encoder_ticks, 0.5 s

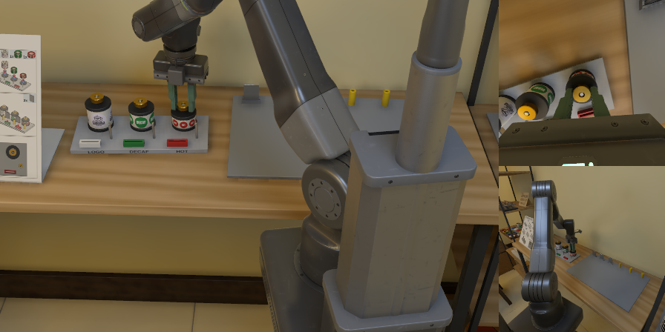R joints -33 48 78 0 54 52, 556 243 69, 0 0 -100, -34 -94 0, 29. Torso joints 442. Base. Camera -807 298 975, 77 -12 -62, -14 -99 1
1675,2596,2938,2048,2657,2645,29,442,0,0,2048

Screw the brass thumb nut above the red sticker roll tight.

1677,2596,2938,2043,2654,3435,0,442,0,0,2048
